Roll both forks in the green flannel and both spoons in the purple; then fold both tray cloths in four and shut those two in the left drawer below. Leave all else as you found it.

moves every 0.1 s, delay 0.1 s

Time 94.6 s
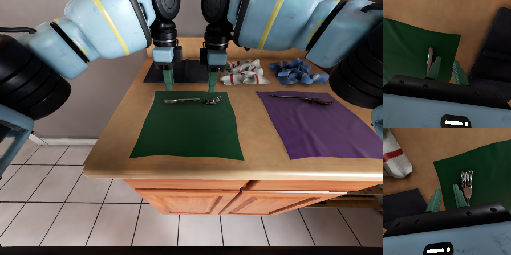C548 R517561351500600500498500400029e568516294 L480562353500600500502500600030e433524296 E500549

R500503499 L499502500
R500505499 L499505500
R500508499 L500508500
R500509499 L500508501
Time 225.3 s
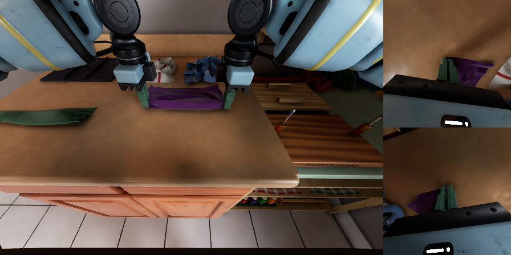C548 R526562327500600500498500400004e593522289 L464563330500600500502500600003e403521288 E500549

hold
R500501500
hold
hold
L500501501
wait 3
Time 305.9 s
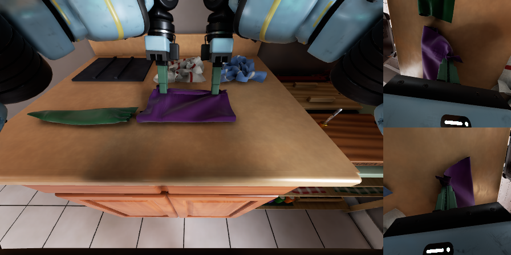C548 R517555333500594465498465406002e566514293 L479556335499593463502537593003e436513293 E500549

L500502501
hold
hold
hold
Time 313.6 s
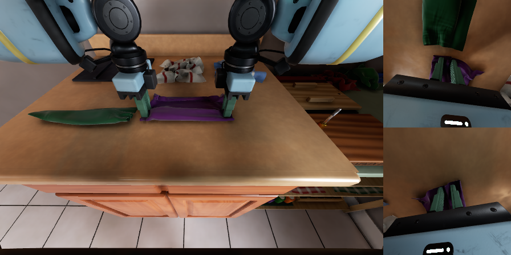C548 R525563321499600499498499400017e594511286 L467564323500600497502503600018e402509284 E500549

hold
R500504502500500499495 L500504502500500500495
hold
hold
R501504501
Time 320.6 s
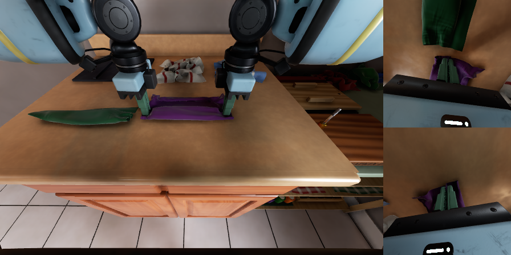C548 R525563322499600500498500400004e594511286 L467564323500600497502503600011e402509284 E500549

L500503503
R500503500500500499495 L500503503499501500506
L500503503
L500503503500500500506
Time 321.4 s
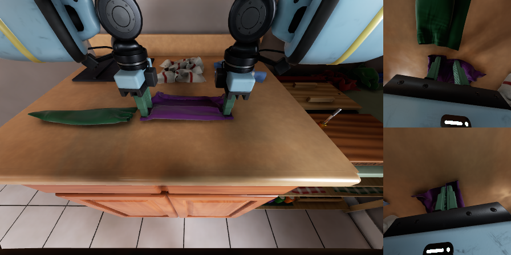C548 R526563322499600500498500400002e594511286 L467564325501600496502504600032e403510284 E500549

R500503500 L500503503
L500503502499500500500
L500504501
L500504501
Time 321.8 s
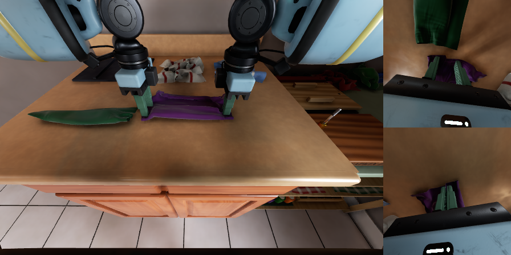C548 R525563322499600500498500400002e594511286 L467564326501600496502504600037e404510285 E500549

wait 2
L500505501499500500493
L500505501500500500500
L500505500500500501490
L500505498
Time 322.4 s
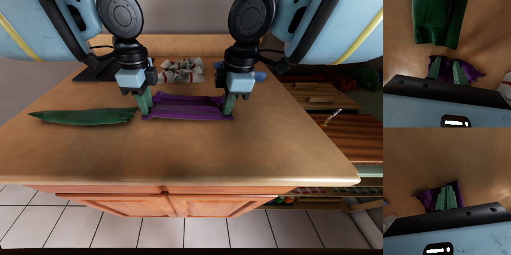C548 R525563322499600500498500400002e594511286 L467564326500600497502503600027e404510285 E500549

L500505498499500500493
L499505497
L499505497499500500494
hold
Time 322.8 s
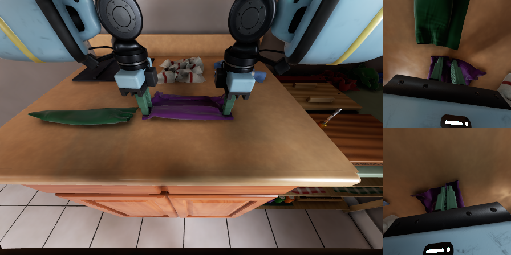C548 R525563322499600500498500400002e594511286 L467564325501600496502503600015e403510284 E500549

L500505498499500501496
L500506497
L500506497499500500496
L499505497
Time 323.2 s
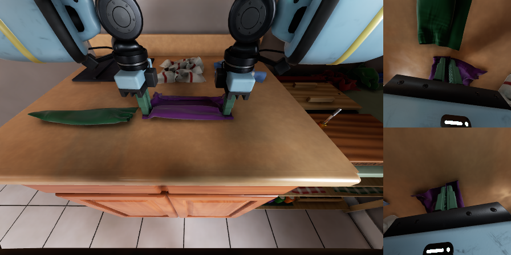C548 R525563322499600500498500400002e594511286 L467564324501600496502504600007e403510284 E500549

L499505497
L499505497
L500505497
L500506497
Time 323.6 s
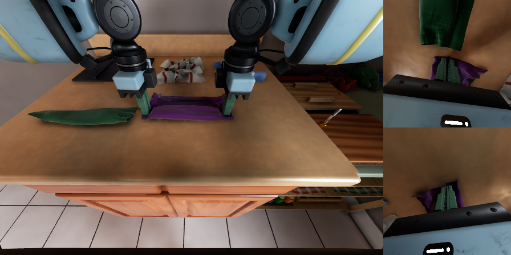C548 R525563322499600500498500400002e594511286 L467564323501600496502504600007e402510284 E500549

hold
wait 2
L499505498
hold
L500505498
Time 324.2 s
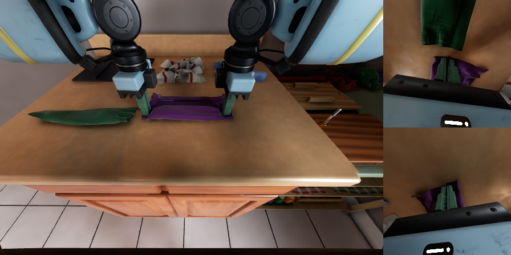C548 R525563322499600500498500400002e594511286 L467564323501600496502504600007e402510284 E500549

L500505498
hold
hold
hold
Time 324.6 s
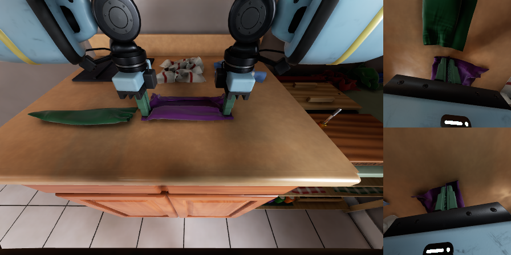C548 R525563322499600500498500400002e594511286 L467564322501600496502504600007e402510284 E500549

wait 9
L500501500500500500504
L500503499
L499504499500500501495
L499504499499500501495
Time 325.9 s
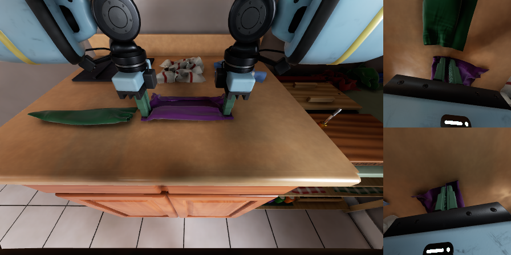C548 R525563322499600500498500400002e594511286 L467564322501600497502503600009e402510284 E500549

hold
hold
hold
hold
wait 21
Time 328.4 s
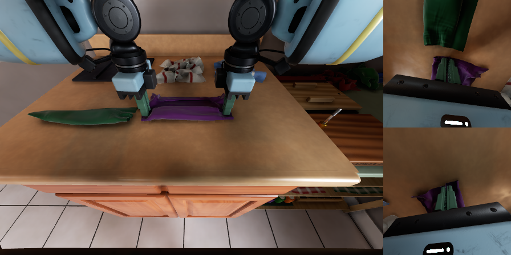C548 R525563322499600500498500400002e594511286 L467564322500600496502504600006e402510284 E500549

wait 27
R500501500 L500503500
R500500499 L500502499
R500498499499499499500 L500500499
R500495498 L501497498
R499493498 L501495498500500500490
R500493498 L501494498
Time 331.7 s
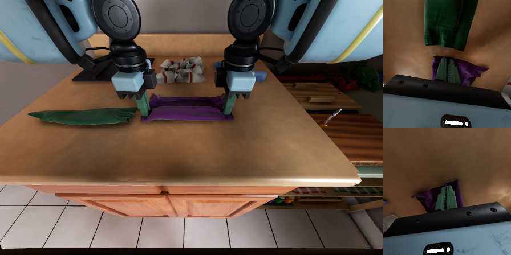C548 R525561321500600499499499400002e594510285 L467563321500600496502504600004e402509283 E500549

R500494498 L500494498501500500500
R500494498 L500494498
R500495498 L500495498
R500497499 L500496499
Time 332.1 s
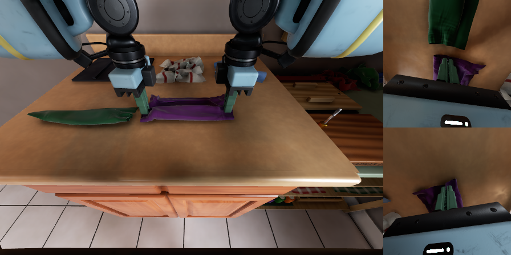C548 R525559320500600499499499400002e594509285 L467561321500600497502503600002e402508283 E500549

R500499499
hold
hold
hold
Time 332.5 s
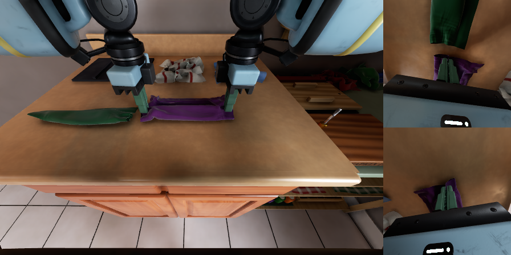C548 R525558320500600499499499400002e594509285 L467560320500600497502503600002e402508283 E500549

L500501500501500500500
L500503501
L499504502
L500506502
L500506502500499500500
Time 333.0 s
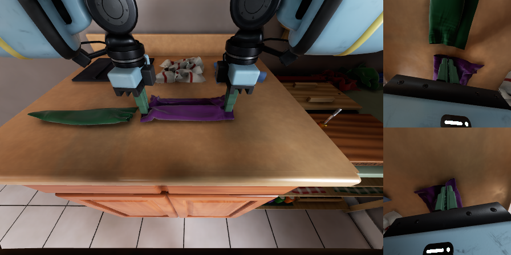C548 R525558320500600499499499400002e594509285 L467561321500600498502502600002e402509283 E500549

L500506502
L500505502
L500504501
hold
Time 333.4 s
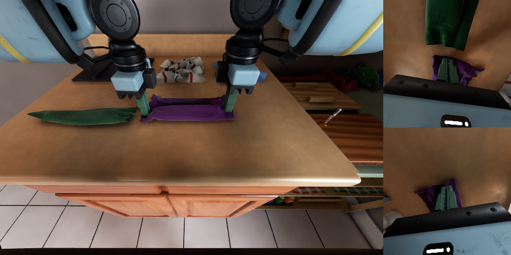C548 R525558320500600499499499400002e594509285 L467563322500600497501503600002e402510283 E500549

hold
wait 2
L500502500
L500502500501500500510
L500502501500500500507
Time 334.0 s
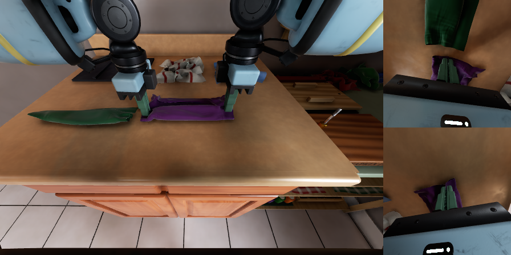C548 R525558320500600499499499400002e594509285 L467564322500600498501502600010e402510283 E500549

L500501501
L500500500
L500500500501500500506
L500501500
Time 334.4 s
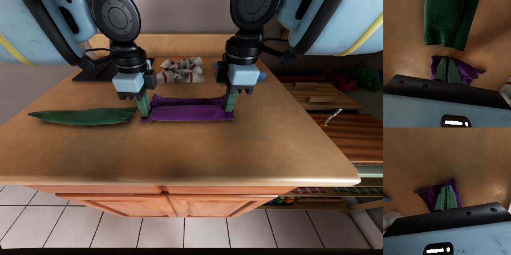C548 R525558320500600499499499400002e594509285 L467564322500600498501502600010e402510283 E500549

L500502500
L500502500
L500503500499500500506
hold
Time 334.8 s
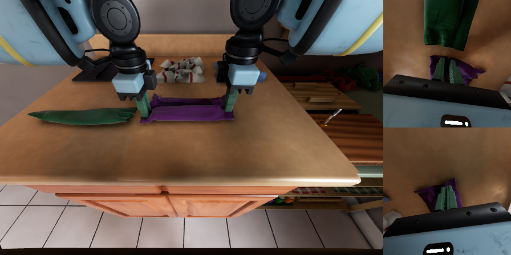C548 R525558320500600499499499400002e594509285 L467564322500600498501502600020e402510284 E500549

L500502500
hold
L500503500500500501506
hold
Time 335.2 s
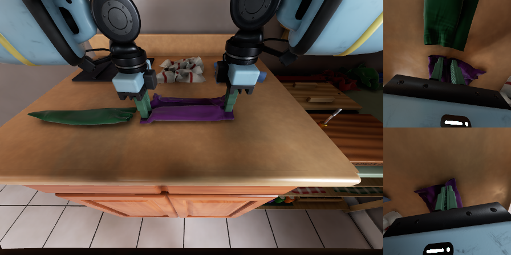C548 R525558320500600499499499400002e594509285 L467564322500600498501502600026e402510284 E500549

hold
hold
L500502500500501500507
hold
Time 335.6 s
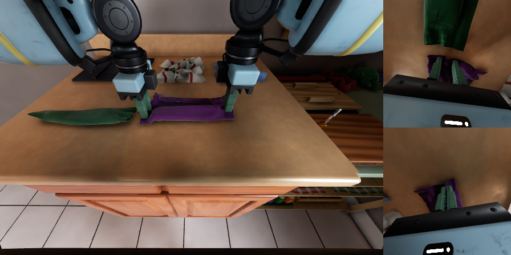C548 R525558320500600499499499400002e594509285 L467564322499600498502502600032e402510284 E500549

L500503500500500500500
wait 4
L500502500
hold
L500503500
hold
hold
hold
L500502500
hold
hold
L500503500
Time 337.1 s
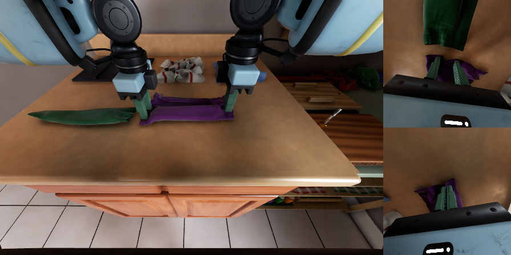C548 R525558320500600499499499400002e594509285 L467564322500600498502502600032e402511284 E500549

hold
hold
hold
hold
L500502500
hold
hold
L500503500
hold
hold
hold
L500502500
hold
hold
L500503500
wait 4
L500502500
hold
hold
L500503500
hold
hold
hold
L500502500
hold
hold
L500503500
hold
hold
hold
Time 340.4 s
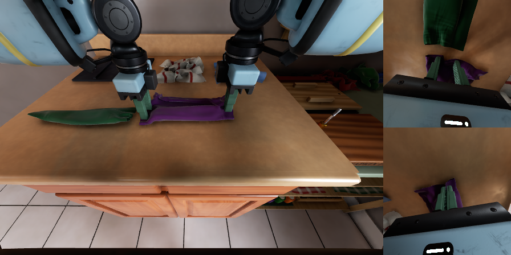C548 R525558320500600499499499400002e594509285 L467564322500600498502502600032e402511284 E500549

L500502500500500500506
hold
hold
L500501500
hold
hold
L500502500
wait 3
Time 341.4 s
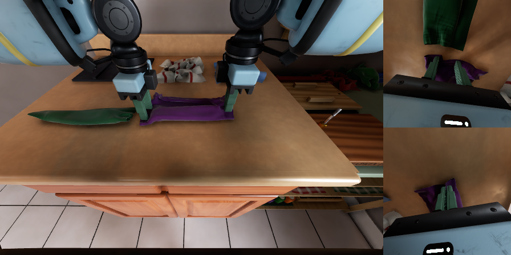C548 R525558320500600499499499400002e594509285 L467564322500600498502502600038e402511284 E500549

L500500500
L499499500
L499497499
L499495498499500499500
L500494496
L500496495500500500500
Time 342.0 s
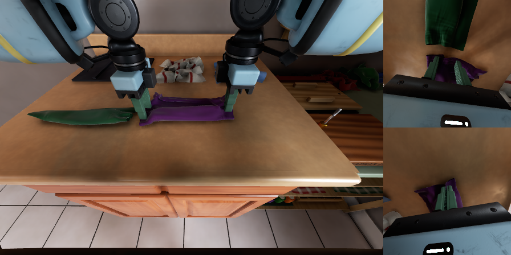C548 R525558320500600499499499400002e594509285 L467562321500600497502503600038e401510283 E500549

L500498494
L499500494
L499503495
L500505497
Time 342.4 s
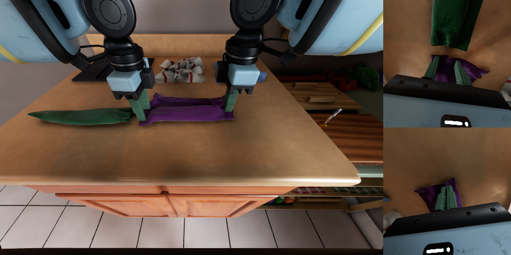C548 R525558320500600499499499400002e594509285 L466562319500600498502502600038e400510283 E500549

L500505498
L500504500
hold
hold
